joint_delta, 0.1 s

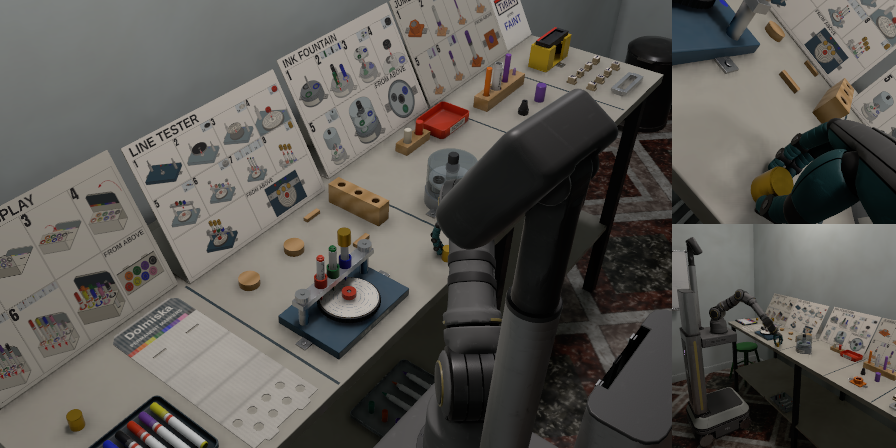R joints 48 49 -25 81 67 60 -109, 362 -415 860, 0 0 -100, 99 10 0, 21, tips 13 22 105, 20 55 106, 6 55 105. Torso joints 530. Base. Camera -263 685 1920, 51 -60 -62, -77 -64 -1

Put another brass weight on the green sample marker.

R500500500500500500500485t501506499i499497499m500497499 B500500500
